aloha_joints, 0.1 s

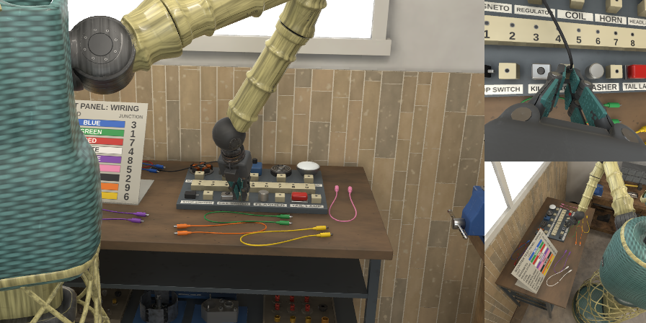R joints 150 64 -30 132 9 40 -50, 439 -570 60, 43 -23 -87, -47 -88 0, 11. Torso joints 844. Base. Camera -1227 -275 775, 92 -16 -35, -17 -99 2
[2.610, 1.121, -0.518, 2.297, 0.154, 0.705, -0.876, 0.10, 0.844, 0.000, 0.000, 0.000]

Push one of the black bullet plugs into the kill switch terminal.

[2.595, 1.104, -0.508, 2.293, 0.183, 0.679, -0.882, 0.23, 0.844, 0.000, 0.000, 0.000]
